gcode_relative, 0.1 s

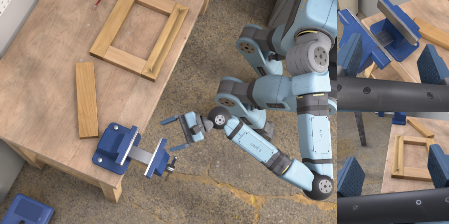R 517 -79 311, -6 99 -8, 96 8 26, 94. L 377 698 176, 72 61 -31, 68 -72 15, 82. Camera 343 1084 1442, 5 -34 -94, -92 -39 9

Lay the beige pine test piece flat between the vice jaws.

T2 G91 G1 X22.4 Y-6.1 Z4.4 A-1.0 B0.4 C3.3 S91.7
